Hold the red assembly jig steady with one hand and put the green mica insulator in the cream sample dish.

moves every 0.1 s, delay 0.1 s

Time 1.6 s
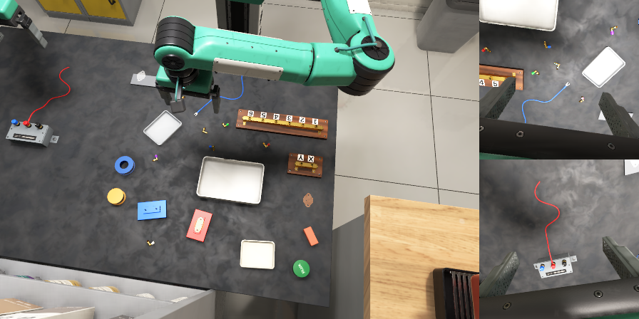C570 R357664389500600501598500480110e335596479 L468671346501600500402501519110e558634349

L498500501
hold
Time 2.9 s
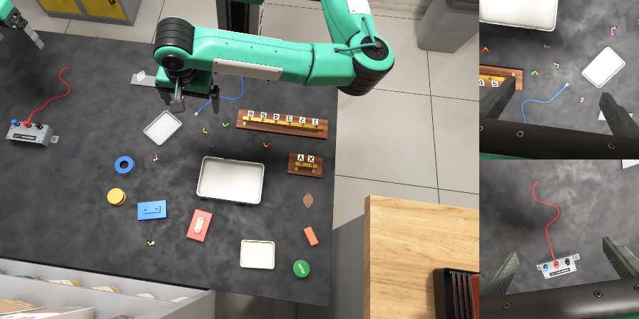C570 R355665389504600498596496472110e334599482 L467672346501600500402501520110e558634349

R490507501496516491500e494520512
R490509500496518490500e494524511
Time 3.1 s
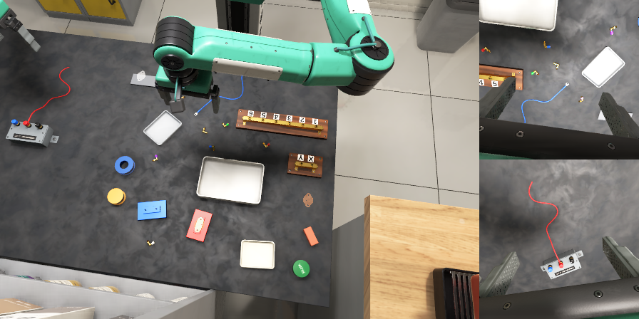C570 R352666390509599495592490462110e333603485 L467672346501600500402501519110e558634349

R491512498496519489500e493529510
R493514496496520487500
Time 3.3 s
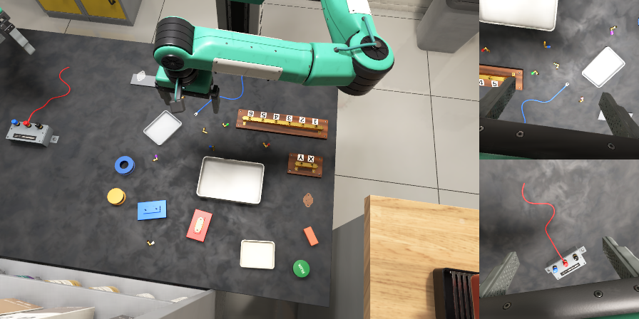C570 R350669389515598490585482450110e332609488 L467672346501600500402501520110e558634349

R495516493497521485500
R499519490498521484500e494539502
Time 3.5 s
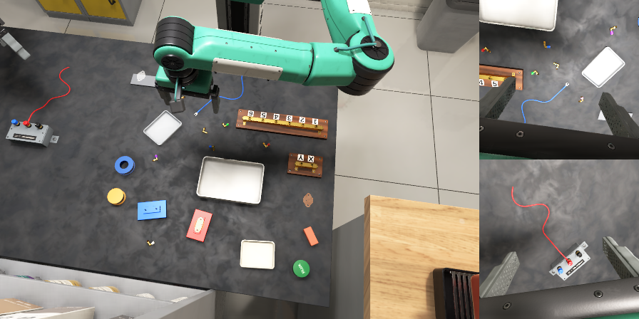C570 R348672388523596484574472439110e330616490 L467672346501600500402501519110e558634349

R503521486499521483500e494545498
R508521481500520482500e496547494
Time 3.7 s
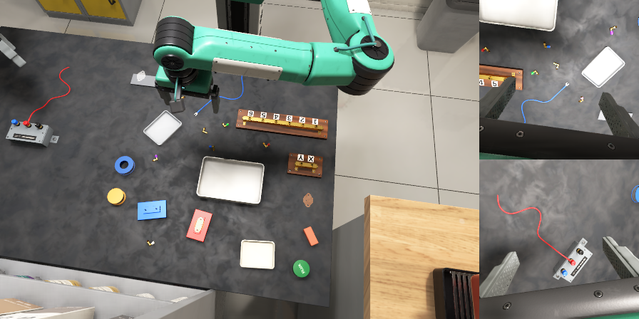C570 R347676386531592478559463428110e329624491 L467672346501600500402501520110e558634349

R514521477501519481500e497549488
R520521472502518480500e499550482
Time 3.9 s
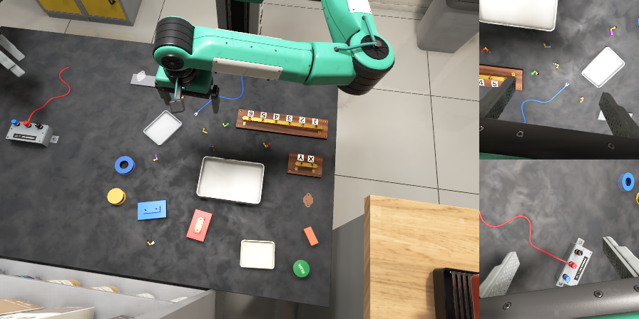C570 R349681381540587473542456421110e328633490 L467672346501600500402501520110e558634349

R526518466503516480500e500544474
R533516462504514480500e502542467
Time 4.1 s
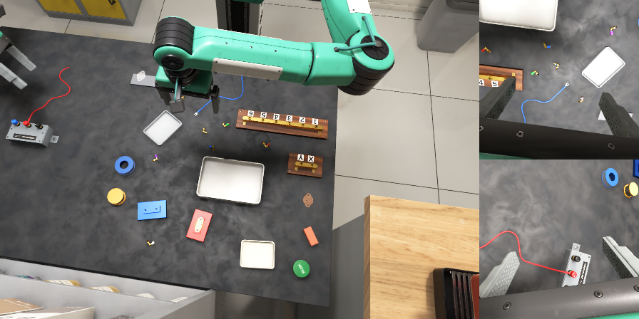C570 R354687374551579467519452414110e328647483 L467672346501600500402501520110e558634349

R538512459505512481500e505539461
R544509458507510481500e507533457
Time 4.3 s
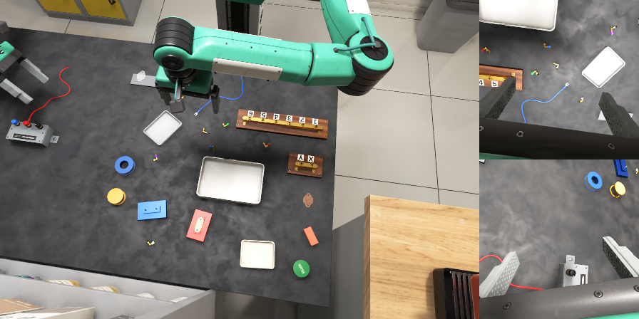C570 R359690367557574465507453412110e328652480 L467672346501600500402501520110e558635349

R548505458507508483500e509527454
R551501458508507485500e510519451
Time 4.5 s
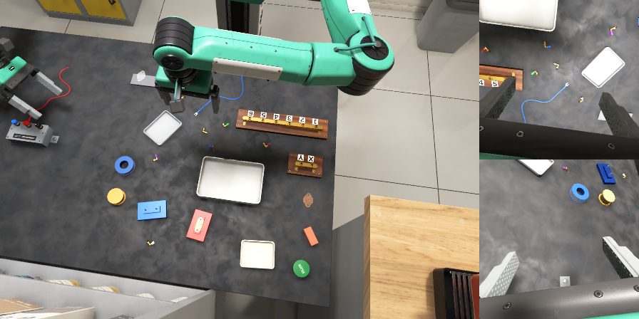C570 R368692358564567464493458410110e329659471 L467672346501600500402501519110e558634349

R553497460509506487500e512513450
R554494462509504489500e514508449
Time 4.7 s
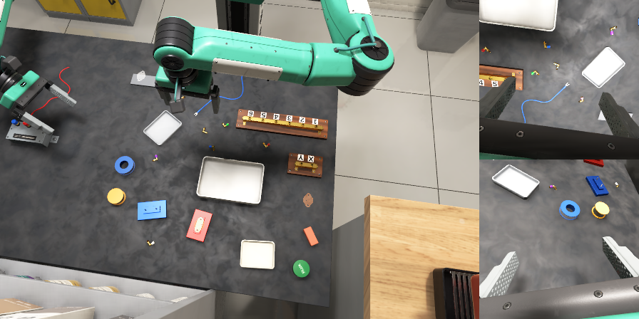C570 R379693348570562464484465408110e331663460 L467672346501600500402501520110e558634349

R554491465509503491500e515503450
R553489468508503493500e516498452
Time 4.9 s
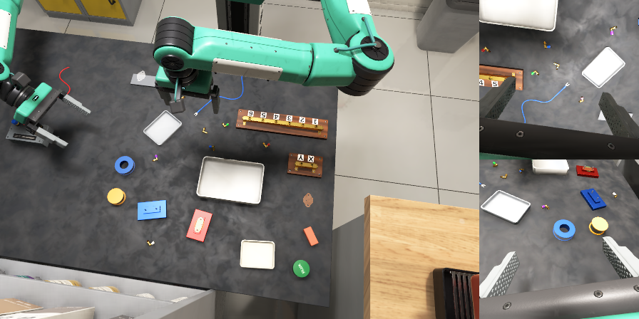C570 R391692339574558467479473406110e334665449 L467672346501600500402501520110e558634349

R552488472508502495500e517493454
R548487475508501497500e517490458
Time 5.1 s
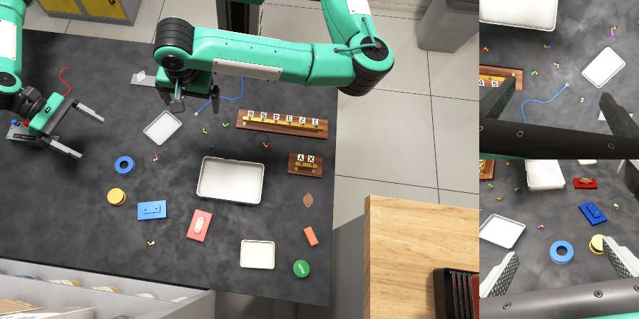C570 R402690332577556469475481405110e337665439 L467672346501600500402501520110e558634349

R544488479507501498500e517488461
R540488482506502499500e516486466
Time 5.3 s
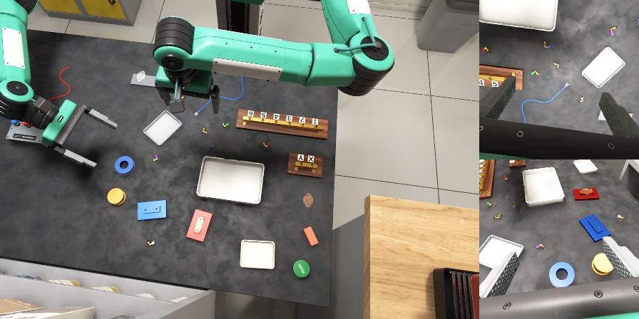C570 R413688326578556472474488404110e341662430 L467672346501600500402501520110e558634349

R535489486505502500500e515487471
R530490489505501500500e515488474
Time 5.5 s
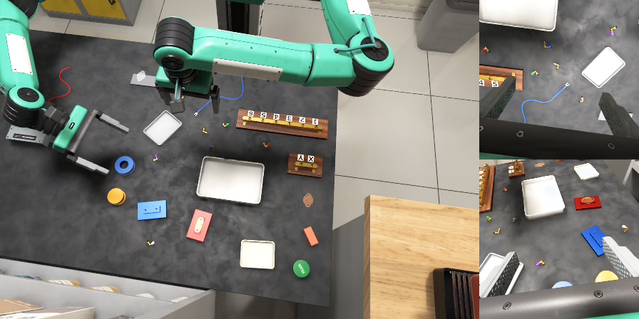C570 R421686321579556474473493404110e344659422 L467672346501600500402501520110e558634349

R526491491504501500500e513490479
R520493493503501501500e511491483
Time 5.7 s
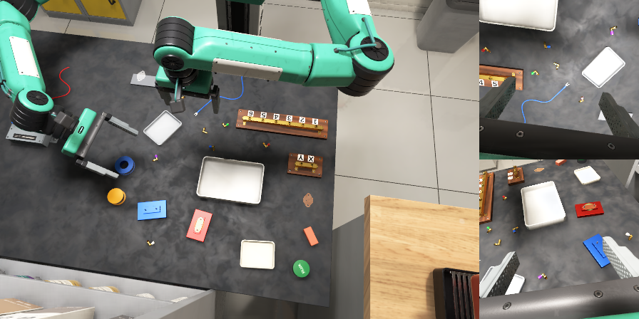C570 R428684319578557476472497404110e347656417 L467672346501600500402501520110e558634349

R515495496e508491487
R510495498e506495491
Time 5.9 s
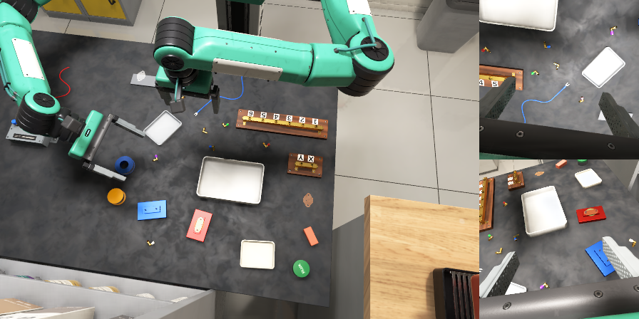C570 R433682316578558477472500404110e349653413 L467672346501600500402501520110e558634349

R504497499500500500500
hold
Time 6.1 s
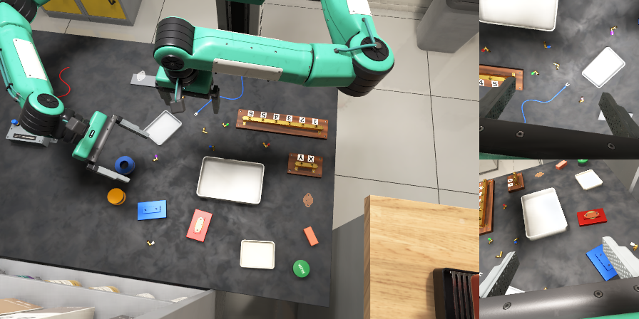C570 R435682316578559477472500404110e350652412 L467672346501600500402501520110e558634349

R501499501
hold
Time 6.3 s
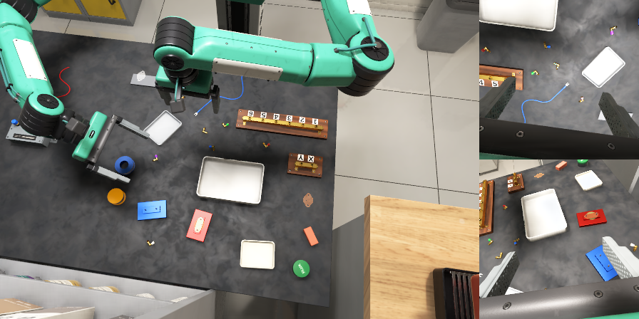C570 R435682316578558477472500404110e350652412 L467672346501600500402501520110e558634349

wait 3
R502498502
hold
